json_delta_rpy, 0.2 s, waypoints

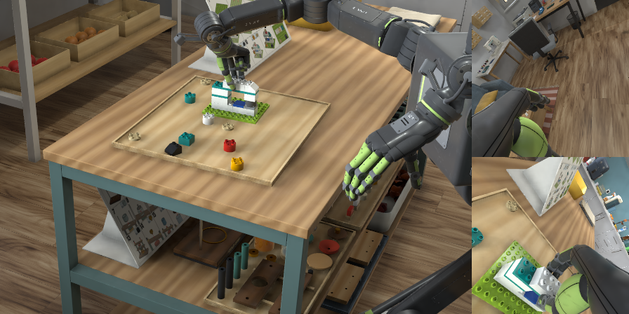R 429 -521 96, -24 12 -96, -51 -86 2, 25, tips 13 26 124, 23 66 125, 6 66 125, -10 43 56, -22 42 51. L 356 356 293, 0 0 -100, -100 0 0, 96, tips 15 12 123, 21 -106 124, 4 -106 125, -13 -107 122, -28 -104 102. Base. Camera 817 1325 912, -19 -85 -49, -98 19 4

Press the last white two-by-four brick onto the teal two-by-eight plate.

{"right": {"position": {"x": -1.0, "y": 0.0, "z": 2.4}, "rotation": {"roll": 0.2, "pitch": 0.2, "yaw": 0.1}, "grip": 0.11, "thumb": {"thumb_x": 4.6, "thumb_y": 30.0, "thumb_z": -10.9}, "index": {"index_x": -1.6, "index_y": -15.3, "index_z": -4.8}, "middle": {"middle_x": -0.5, "middle_y": -15.7, "middle_z": -6.7}, "ring": {"ring_x": -0.3, "ring_y": -0.5, "ring_z": -0.2}, "little": {"little_x": 0.4, "little_y": 0.0, "little_z": -0.1}}, "left": {"position": {"x": 1.4, "y": -1.4, "z": 0.2}, "rotation": {"roll": 0.1, "pitch": 0.1, "yaw": 0.0}}}
